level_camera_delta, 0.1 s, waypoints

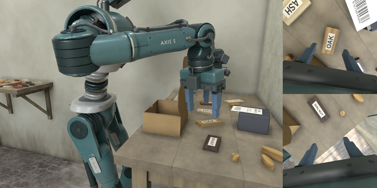R 176 181 550, 14 98 11, 64 0 -77, 72. L 309 252 849, 1 100 0, 27 0 -96, 72. Base. Camera 346, 0 23 97, 100 1 0

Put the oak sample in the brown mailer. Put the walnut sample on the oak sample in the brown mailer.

R539539557491475508500 L500500500500499500500 B499500500
